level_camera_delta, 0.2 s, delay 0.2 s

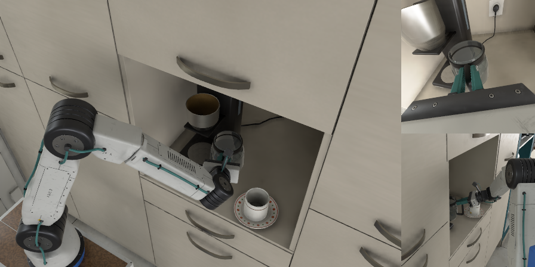R 75 1013 881, 17 38 91, 98 0 -19, 14. Camera 1172, 0 71 70, 100 1 0

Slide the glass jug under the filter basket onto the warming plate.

R453499536501500500486
